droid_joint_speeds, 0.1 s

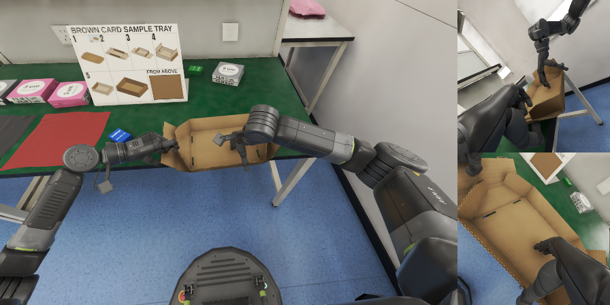R joints 70 34 -71 111 48 -86 55, 475 -86 30, -21 -6 -98, 94 25 -22, 96, tips 15 -12 123, 21 104 125, 4 108 125, -12 107 122, -28 105 102. L joints 25 41 -17 108 93 -55 -48, 478 141 60, 22 -48 -85, -35 77 -53, 19, tips 16 -23 106, 17 -71 108, 6 -44 74, -10 -40 66, -22 -39 60. Torso joints 187. Base. Head -6 46. Camera 147 -7 528, 57 -7 -82, -10 -99 2

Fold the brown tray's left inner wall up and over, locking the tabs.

[0.00, 0.00, 0.00, 0.00, 0.00, 0.00, 0.00, 0.00, 0.000, 0.000, 0.000, 0.000, 0.000, 0.000, 0.000, 0.000, 0.000, 0.000, 0.000, 0.000, 0.000, 0.000, 0.000, 0.08, 0.01, -0.05, 0.05, -0.09, -0.03, 0.17, 0.82, 0.000, 0.000, 0.000, 0.000, 0.000, 0.000, 0.000, 0.000, 0.000, 0.000, 0.000, 0.000, 0.000, 0.000, 0.000, 0.000, 0.000, 0.000, 0.00, 0.00, 0.00]
